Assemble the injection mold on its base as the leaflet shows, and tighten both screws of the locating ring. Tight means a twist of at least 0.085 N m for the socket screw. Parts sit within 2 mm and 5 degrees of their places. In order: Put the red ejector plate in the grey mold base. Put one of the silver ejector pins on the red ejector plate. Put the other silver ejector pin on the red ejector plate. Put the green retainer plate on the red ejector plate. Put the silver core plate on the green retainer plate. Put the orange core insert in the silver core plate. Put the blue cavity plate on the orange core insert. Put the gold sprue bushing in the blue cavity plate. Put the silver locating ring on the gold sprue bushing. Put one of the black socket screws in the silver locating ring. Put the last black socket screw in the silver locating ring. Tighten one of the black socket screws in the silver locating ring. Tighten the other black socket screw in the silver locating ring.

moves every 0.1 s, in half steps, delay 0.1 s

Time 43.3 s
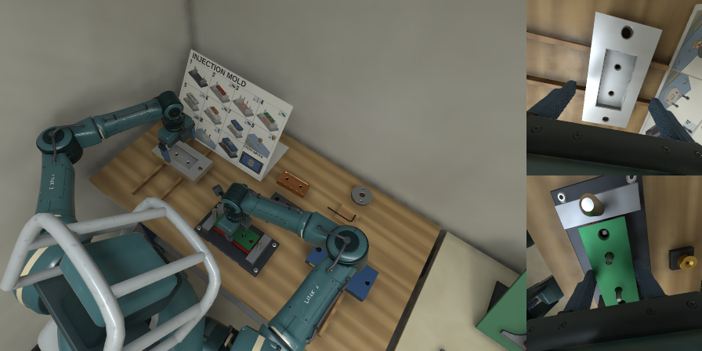C558 R503747349500600500559500581055e562670309 L451738419500600500558499581110e389681376

R500526500
R500522500
R500514500
hold
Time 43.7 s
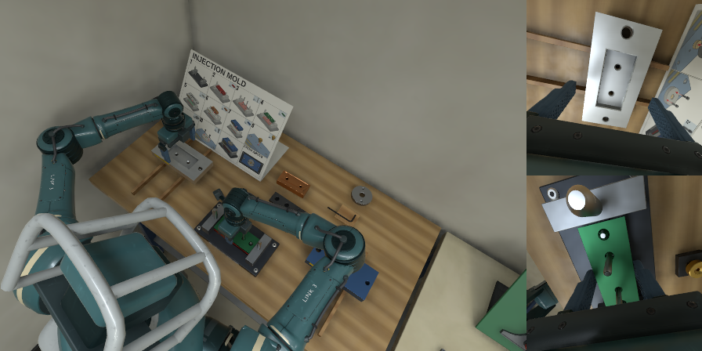C558 R503752349500600500559500581055e562672310 L451738419500600500558499581110e389681376

hold
R500502500500500500512 L500516500
R500500500 L501532502
R503482497 L501542502
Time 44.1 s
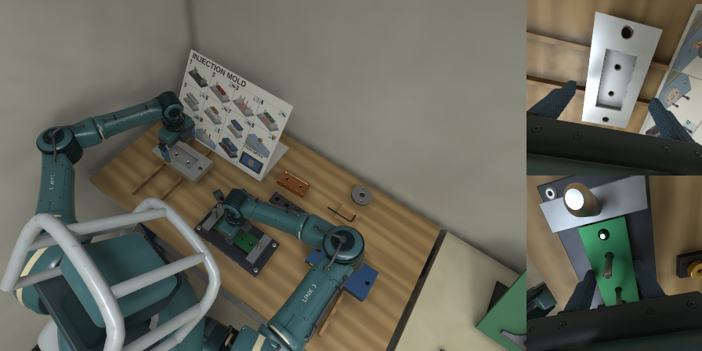C558 R503753349500600500559500581059e562673310 L451739419500600501558499581110e389682376

R510462493 L500544500499500498500
R530452476500502500500 L500544500
R549452457500506500500 L498540501500500500500
R566458444500506500500e557470429 L502534499
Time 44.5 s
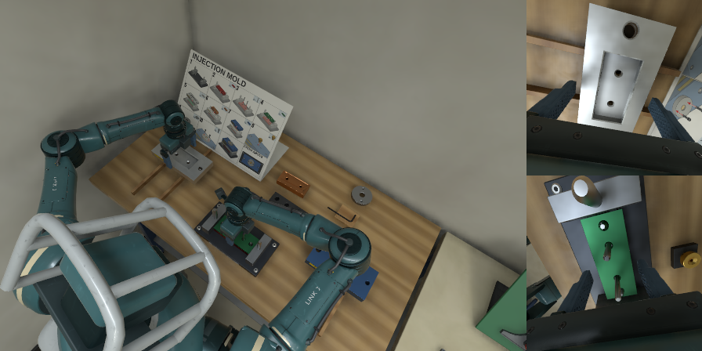C558 R506746347500600500559500580067e565669306 L451748419501600500558499581110e390686376

R573464439500506500503e558474419 L502526499500500500460
R576468436498508501500e559482408 L500516500500500500460
R574470437498508501500e552490404 L500506500500500500460
R576468436499506498500e547492397 L500502500500500500460
